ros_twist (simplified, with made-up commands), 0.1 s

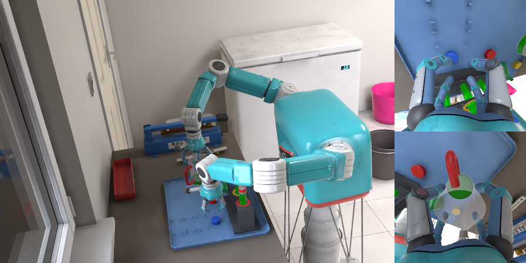R 481 -136 121, -1 0 -100, -23 -97 0, 73, tips 0 -42 123, 43 0 123, 0 44 123, -45 0 123. L 464 118 91, -1 -31 -95, 70 -69 21, 43, tips 0 28 123, 29 0 123, 0 -28 123, -28 0 123. Base. Camera 594 1506 1134, -7 -88 -47, -98 14 -11

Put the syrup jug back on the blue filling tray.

right_twist: {linear: {x: 0.003, y: -0.003, z: -0.067}, angular: {x: 0.00, y: 0.00, z: 0.00}}
right_gripper: {position: 0.058}
right_thumb: {thumb_x: 0.000, thumb_y: 0.000, thumb_z: 0.000}
right_index: {index_x: 0.000, index_y: 0.000, index_z: 0.000}
right_middle: {middle_x: 0.000, middle_y: 0.000, middle_z: 0.000}
right_ring: {ring_x: 0.000, ring_y: 0.000, ring_z: 0.000}
left_twist: {linear: {x: -0.011, y: -0.033, z: -0.030}, angular: {x: 0.68, y: -0.05, z: 0.06}}
left_gripper: {position: 0.043}
left_thumb: {thumb_x: 0.000, thumb_y: 0.000, thumb_z: 0.000}
left_index: {index_x: 0.000, index_y: 0.000, index_z: 0.000}
left_middle: {middle_x: 0.000, middle_y: 0.000, middle_z: 0.000}
left_ring: {ring_x: 0.000, ring_y: 0.000, ring_z: 0.000}
cmd_vel: {linear: {x: 0.000, y: 0.000}, angular: {z: 0.00}}
